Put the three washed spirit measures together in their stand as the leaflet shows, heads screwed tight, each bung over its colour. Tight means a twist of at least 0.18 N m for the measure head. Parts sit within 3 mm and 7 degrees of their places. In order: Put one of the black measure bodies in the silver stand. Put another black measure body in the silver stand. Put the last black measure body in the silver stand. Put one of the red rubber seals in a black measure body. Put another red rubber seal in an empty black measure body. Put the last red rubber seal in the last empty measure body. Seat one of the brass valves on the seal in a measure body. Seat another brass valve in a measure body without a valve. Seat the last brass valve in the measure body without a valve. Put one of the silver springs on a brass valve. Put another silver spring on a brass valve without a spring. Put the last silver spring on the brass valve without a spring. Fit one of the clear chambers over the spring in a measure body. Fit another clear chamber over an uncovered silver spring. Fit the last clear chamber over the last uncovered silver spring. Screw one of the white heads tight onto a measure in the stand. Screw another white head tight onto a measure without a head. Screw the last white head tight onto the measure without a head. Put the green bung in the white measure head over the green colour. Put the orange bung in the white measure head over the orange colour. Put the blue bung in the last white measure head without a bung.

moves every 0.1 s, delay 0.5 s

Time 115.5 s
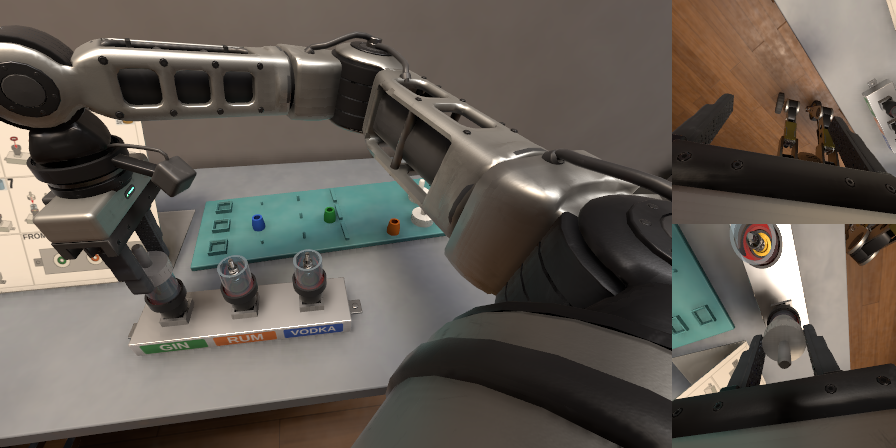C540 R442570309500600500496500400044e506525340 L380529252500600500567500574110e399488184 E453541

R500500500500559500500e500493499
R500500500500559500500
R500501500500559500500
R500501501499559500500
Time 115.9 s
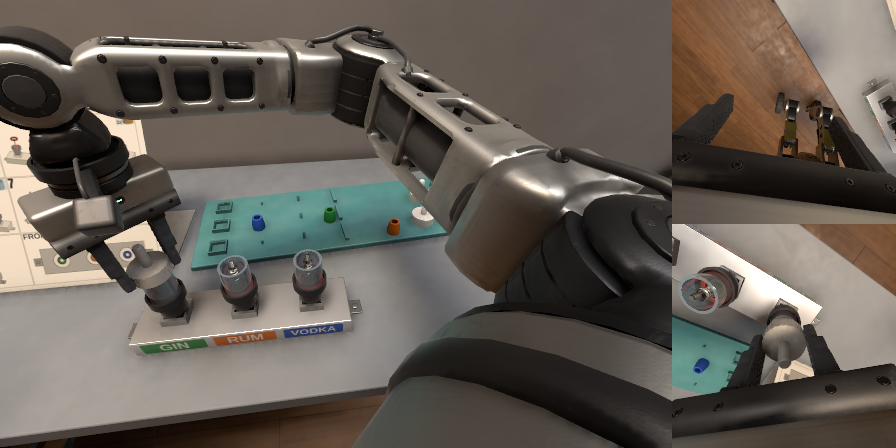C540 R441570309500600500420500439044e506524340 L380529252500600500567500574110e399488184 E453541

R500501501499559499500e500494499
R501501500499559499500
R501501500500558500500
R501501500500558500500e500494499
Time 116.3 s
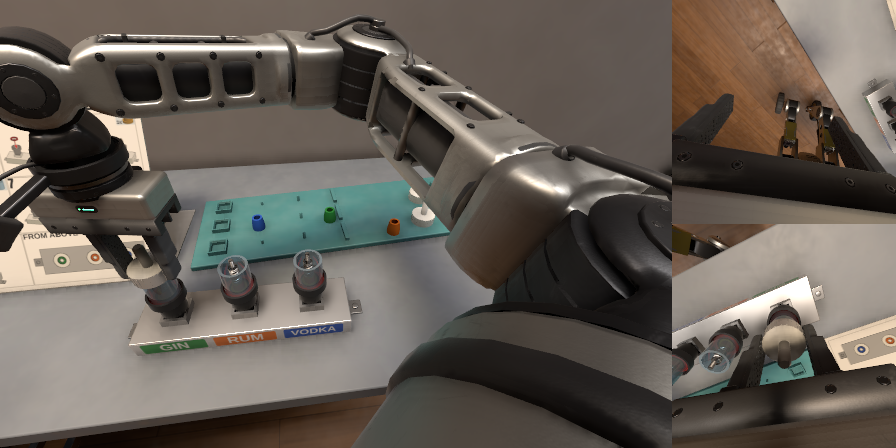C540 R441570309499600500403499525044e506522340 L380529252500600500567500574110e399488184 E453541

R500501500499559499500
R500501500499559499500
R501501499499559499500e501494499
R501501499500559500500
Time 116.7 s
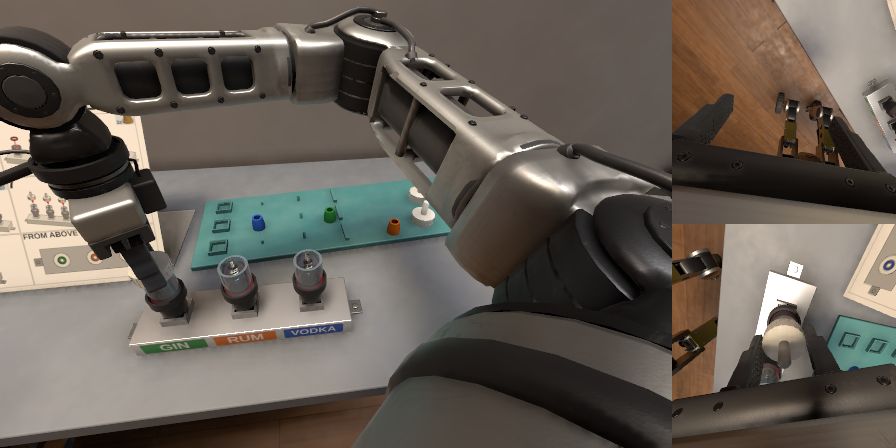C540 R441570309499600500458499591044e507520340 L380529252500600500567500574110e399488184 E453541

R500501499500559500500
R500501499499559500500e499494498
R500501500499559500500
R500501499499559500500
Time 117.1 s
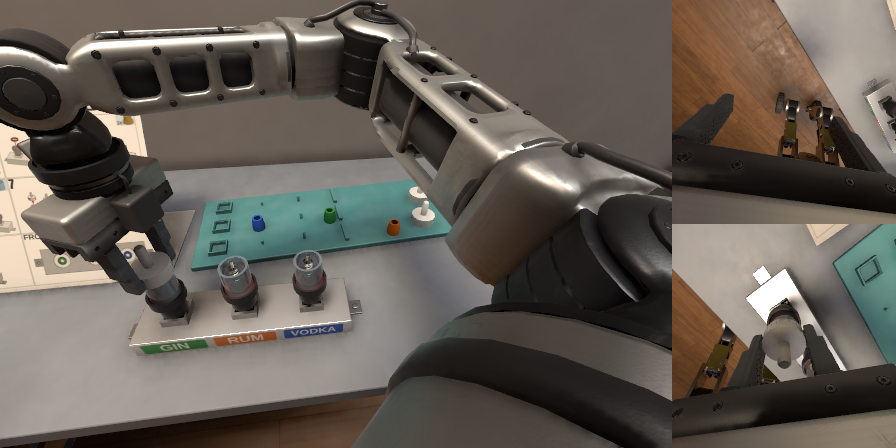C540 R441570309500600500545500589044e507517340 L380529252500600500567500574110e399488184 E453541

R500501499500559500500e500493498
R500501499500554500500
R500500500500533500500
R500500500499512500500
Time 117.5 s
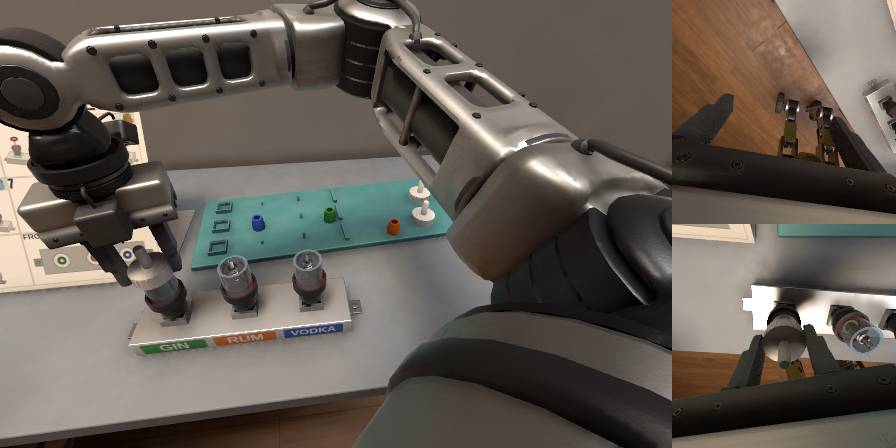C540 R441570309500600500598500520044e507514339 L380529252500600500567500574110e399488184 E453541

hold
hold
R500500499500475500516
R500500499500450500500e499505501
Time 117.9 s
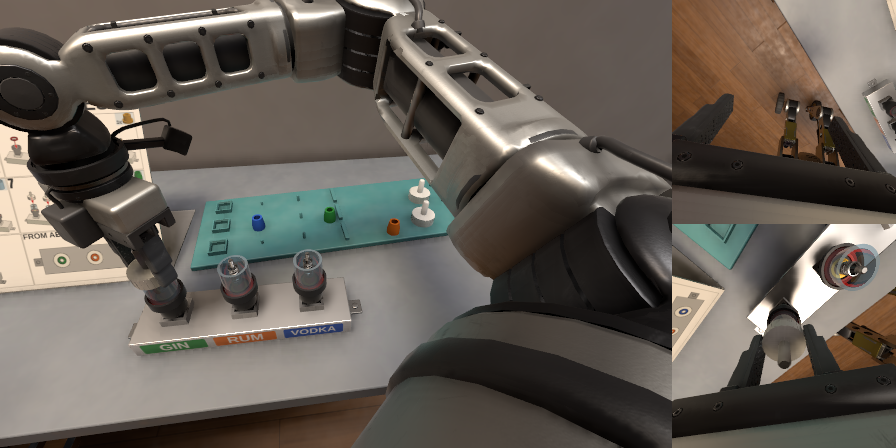C540 R441570309500600500586500450044e507512338 L380529252500600500567500574110e399488184 E453541

R500500500500442500500
R500500501500441500500
R500501501500441500500e499505501
R499500500500441500500
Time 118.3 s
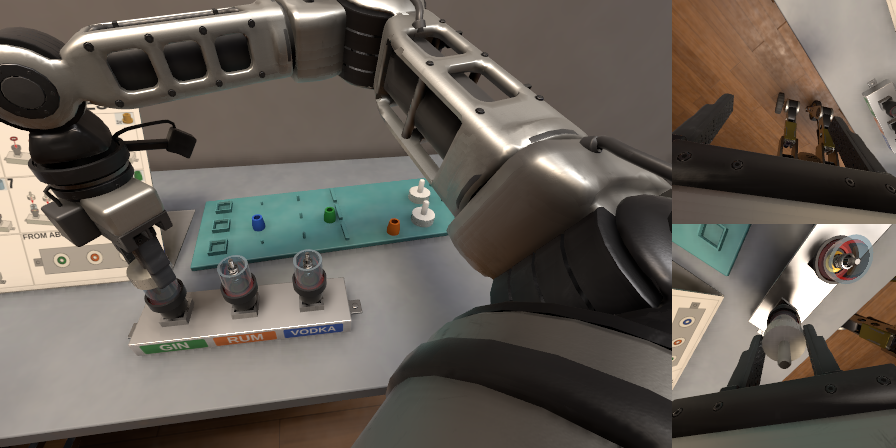C540 R442570309500600500592500461060e507513339 L380529252500600500567500574110e399488184 E453541

R500500500500441500500
R500500500500441500500
R500500500500442500500e500504501
R500500500500442500500
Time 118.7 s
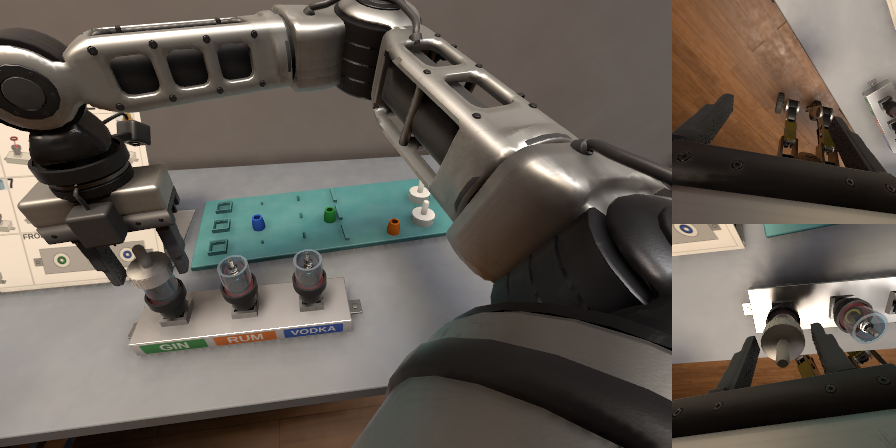C540 R441570309500600500588500547060e507515339 L380529252500600500567500574110e399488184 E453541

R500500500500441500500
R500500500500441500500e499503500
R500500500501441500500
R500500500501441501500
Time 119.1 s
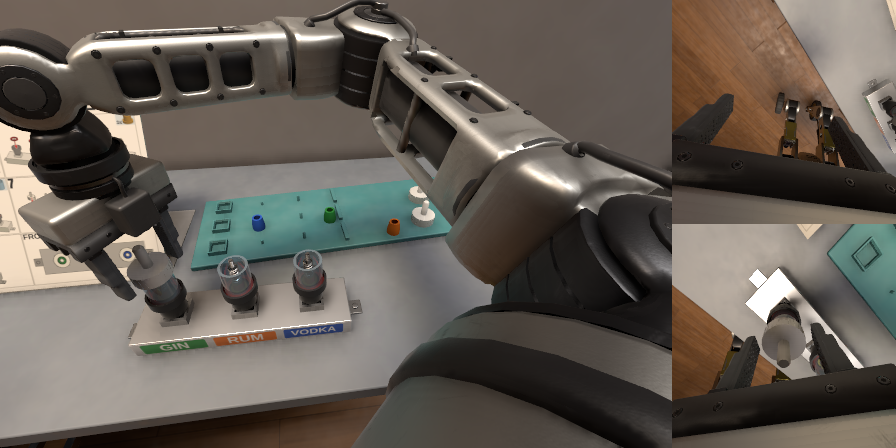C540 R441571309500600500507500600060e507518340 L380529252500600500567500574110e399488184 E453541

R500500500500441500500
R500500500500441500500e499503500
R500500500500441500500
R500500500500442500500
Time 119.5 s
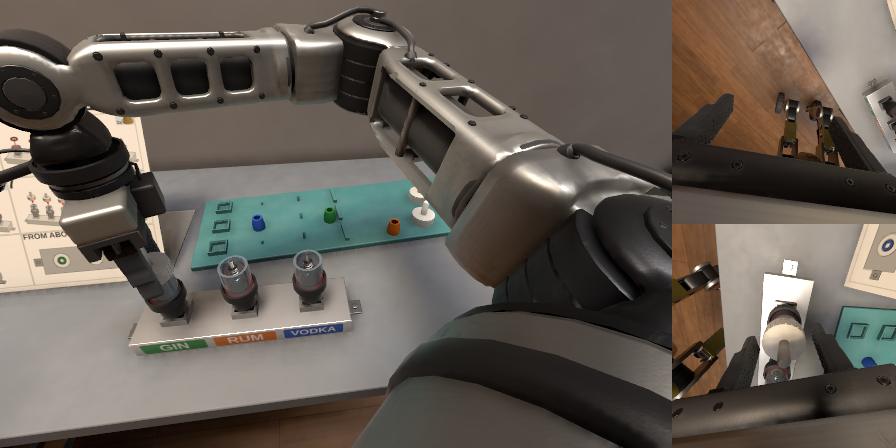C540 R441570309500600500434500575060e506520340 L380529252500600500567500574110e399488184 E453541

R500500500500442500500e499503500
R500500500500441500500
R500500500500441500500
R500501500500441500500e499503500
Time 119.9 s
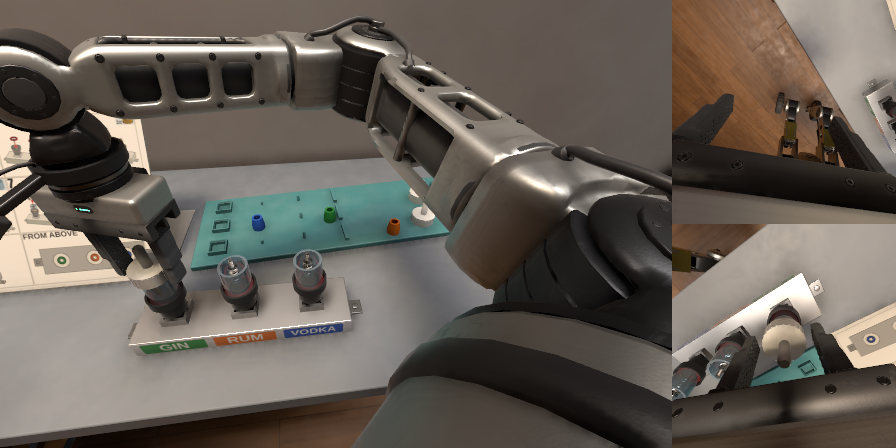C540 R441570309500600500400500495060e506522340 L380529252500600500567500574110e399488184 E453541

R500500500500441500500
R500500500500445501479
R500500500500466501500
R500500500500493500500
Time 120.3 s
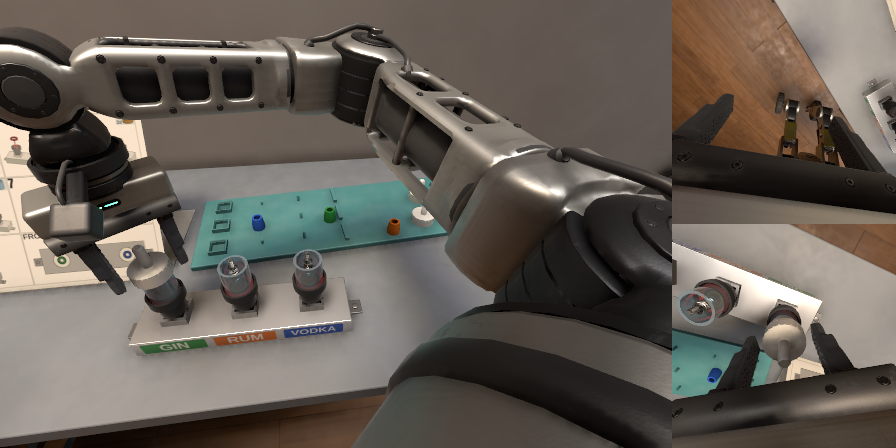C540 R441570309500600500441500419060e505524340 L380529252500600500567500574110e399488184 E453541

R500500500500524500500e501496500
R500500500500547500500
R500500500500557500500
R500500500500559500500e501496500
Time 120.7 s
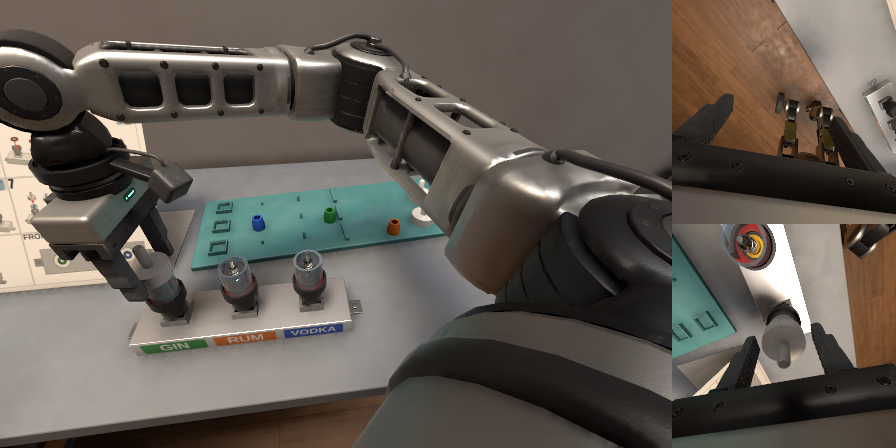C540 R441571309500600500511500401044e506526341 L380529252500600500567500574110e399488184 E453541

R500500500500559500500
R500500500500559500500e500493499
R500500500500559500500
R500500500499559500500
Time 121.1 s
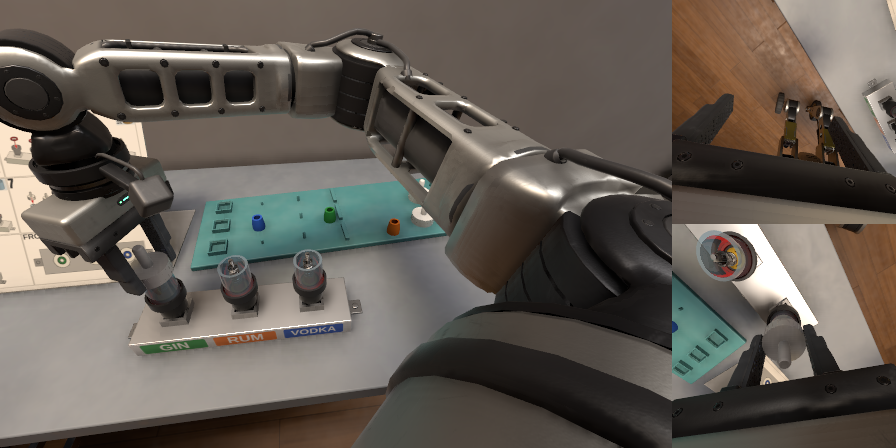C540 R441571309500600500455500411044e506525340 L380529252500600500567500574110e399488184 E453541

R500500500499559500500
R500500500499559499500e500494499
R500500500500559499500
R501500499500559500500
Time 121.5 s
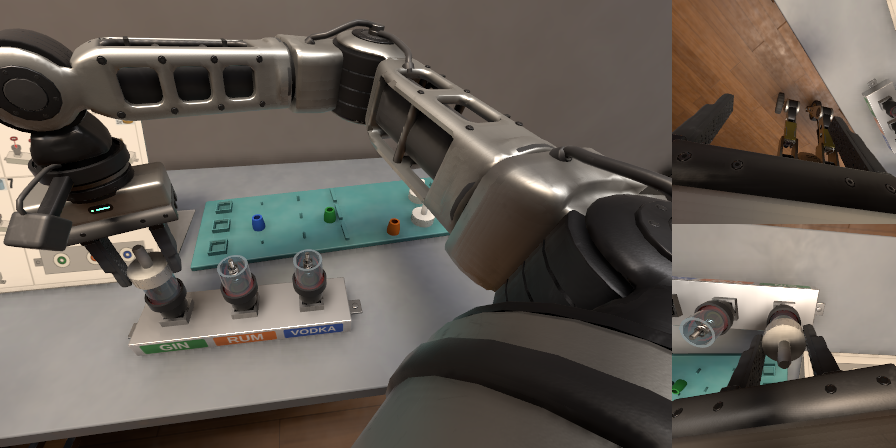C540 R441570309499600500402500480044e506522340 L380529252500600500567500574110e399488184 E453541

R501500499500559500500
R500500500499559500500e500494499
R500500500499559500500
R500500499499558500500
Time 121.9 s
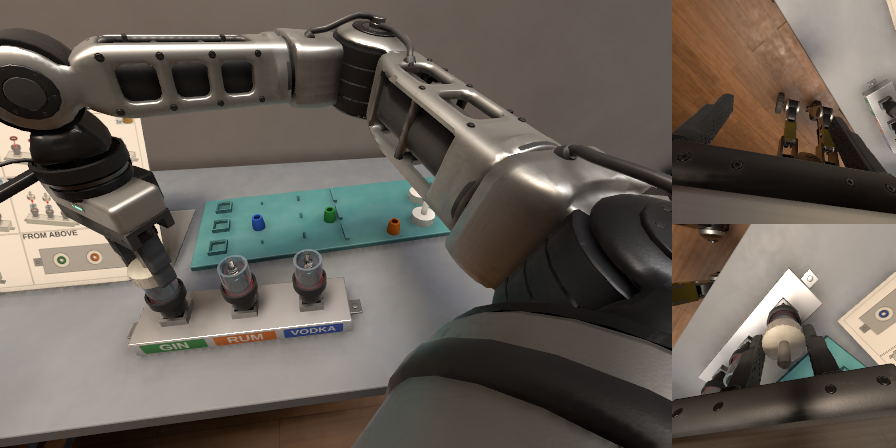C540 R441570309500600500423500564044e506520340 L380529252500600500567500574110e399488184 E453541

R500500499499558500500e501493499
R500500499499559500500
R500500499499559500500
R500500499499559500500
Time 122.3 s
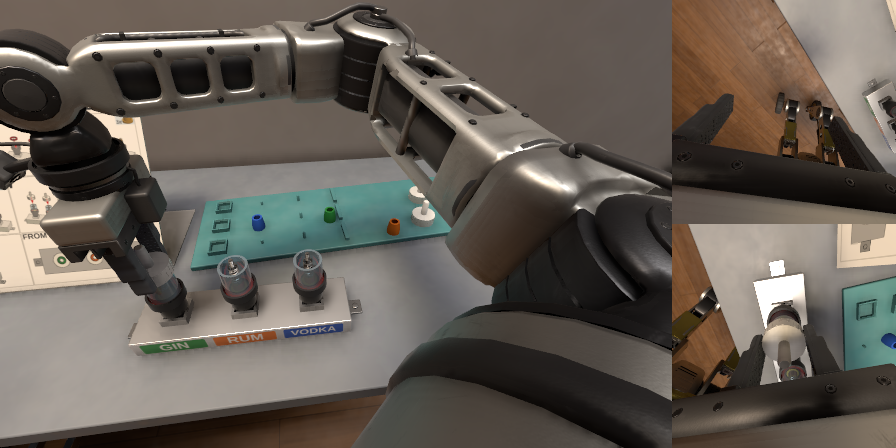C540 R441571309500600500503500600044e506519340 L380529252500600500567500574110e399488184 E453541

R500500500500559500500e501491498
R500500500500559500500
R500500500500559500500
R500500500500555500500
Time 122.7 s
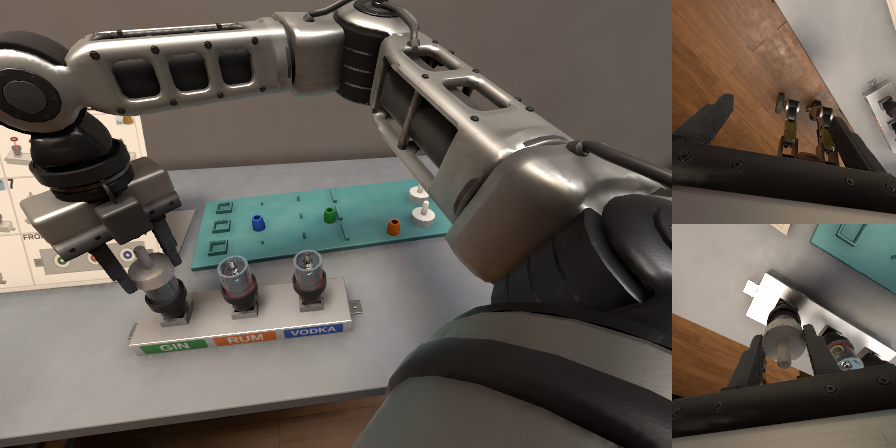C540 R441571309500600500579500561044e507516339 L380529252500600500567500574110e399488184 E453541

R500500500500534500500
hold
R500500500500502500500
hold
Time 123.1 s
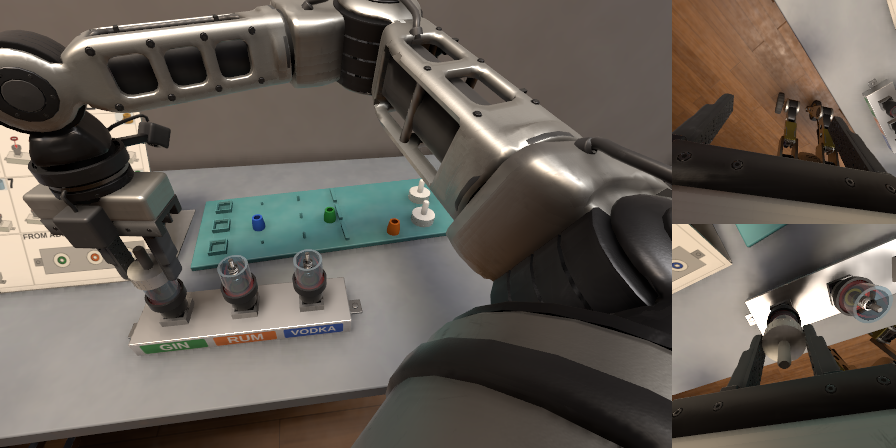C540 R441571309500600500597500476044e507513339 L380529252500600500567500574110e399488184 E453541

hold
R500500500500475500516e500500500
R500500500500450500500
R500500500500442500500
